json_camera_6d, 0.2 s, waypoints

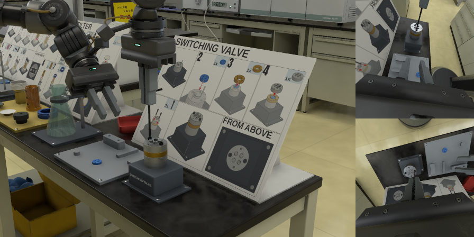R -57 -41 862, 0 95 32, -68 -24 69, 3. L -155 -16 987, 47 79 -39, -79 19 -58, 24. Base. Camera 423, 0 -95 -32
{"right": {"position": [-0.057, -0.041, 0.862], "rotation": [-0.732, 0.214, -0.647, -0.681, -0.237, 0.693], "gripper": 0.003}, "left": {"position": [-0.155, -0.016, 0.987], "rotation": [0.386, -0.583, -0.715, -0.791, 0.190, -0.582], "gripper": 0.024}, "base": [0.000, 0.000, 0.000]}

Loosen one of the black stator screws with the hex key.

{"right": {"position": [-0.058, -0.038, 0.862], "rotation": [-0.732, 0.214, -0.646, -0.681, -0.237, 0.693], "gripper": 0.000}, "left": {"position": [-0.155, -0.016, 0.987], "rotation": [0.386, -0.583, -0.715, -0.791, 0.190, -0.582], "gripper": 0.024}, "base": [0.000, 0.000, 0.000]}
